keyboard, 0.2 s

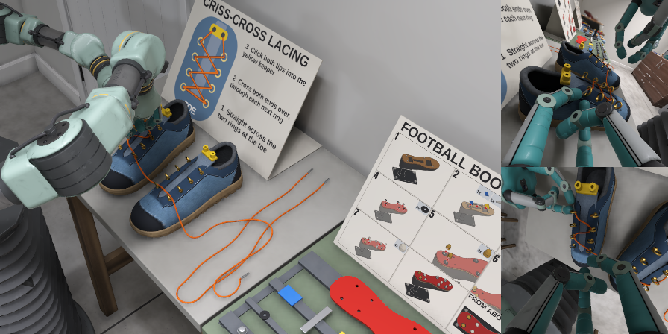R -241 834 984, -19 94 29, 50 34 -79, 18, tips 0 24 114, 11 6 146, -12 7 147. L -251 899 1102, 63 24 -74, -37 -75 -55, 21, tips 0 -28 101, 12 -7 146, -12 -7 146. Base. Camera 1000, 0 70 72, 100 0 0

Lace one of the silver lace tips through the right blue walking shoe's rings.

R> x1 L> d2
